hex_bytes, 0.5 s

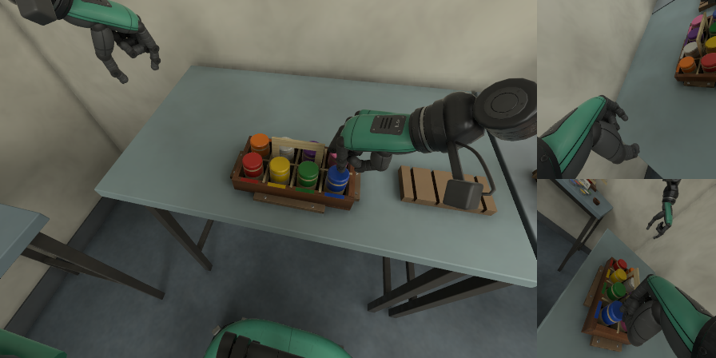R 119 344 268, -13 97 20, -89 -20 40, 0, tips 21 44 80, 17 48 125, 6 43 75, -10 41 66, -22 39 60. L -261 240 438, -12 98 13, -76 -1 -65, 30, tips 15 -16 125, 15 -78 126, 7 -44 74, -10 -41 66, -21 -39 60. Base. Camera 429, -4 81 58, 100 5 0

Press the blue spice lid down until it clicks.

8127C78B180C80D7FFFFF800800800800800800800800800800800800800800800800800800800800800AD5800800800800800800800800800800800800800800800800800800
